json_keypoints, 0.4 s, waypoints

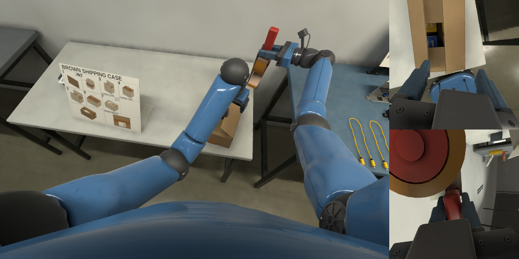R 760 -295 1145, 56 80 -22, -83 55 -10, 26. L 518 -148 1089, 24 -17 -95, -56 -83 1, 80. Base. Head 0 61. Camera 96 0 1654, 48 0 -88, 0 -100 0
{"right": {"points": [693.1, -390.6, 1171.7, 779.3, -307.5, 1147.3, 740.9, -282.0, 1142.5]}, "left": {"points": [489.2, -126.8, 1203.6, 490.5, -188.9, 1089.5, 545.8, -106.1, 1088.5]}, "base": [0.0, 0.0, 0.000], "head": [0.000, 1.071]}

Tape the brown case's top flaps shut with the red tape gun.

{"right": {"points": [692.8, -390.7, 1172.4, 768.2, -300.4, 1146.7, 751.7, -289.4, 1144.6]}, "left": {"points": [489.0, -126.7, 1203.6, 490.4, -188.8, 1089.5, 545.7, -106.0, 1088.5]}, "base": [-10.6, -57.6, 0.145], "head": [0.002, 1.070]}
